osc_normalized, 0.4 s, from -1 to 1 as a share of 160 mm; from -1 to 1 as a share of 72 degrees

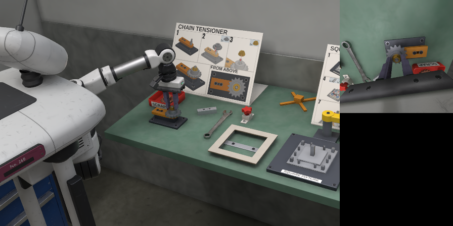R 769 137 83, 1 1 -100, -30 95 0, 25. Base. Camera -322 -1034 1000, 58 63 -51, 68 -72 -12

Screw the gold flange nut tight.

[0.000, 0.000, 0.000, -0.004, -0.002, 0.638, 0.55, 0.000, 0.000, 0.000]
